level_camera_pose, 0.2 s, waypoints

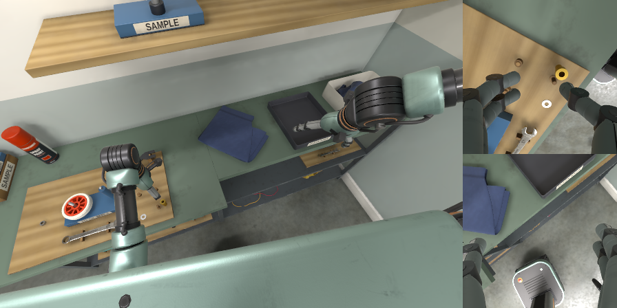R 271 447 349, 5 91 41, 96 7 -27, 126, tips 0 -75 146, 12 74 147, -12 74 147. L -289 648 253, -2 100 2, 69 3 -72, 47, tips 0 32 146, 12 -31 147, -12 -32 147. Base. Camera 1574, 0 85 53, 100 0 0
R568612337505591541596507473126t500500500i500500500m500500500 L428662313498600502569503428047t500500500i500500500m500500500 B500500500

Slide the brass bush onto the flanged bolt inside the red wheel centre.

L433665308500600500563501422048t500501500i500499500m500499500
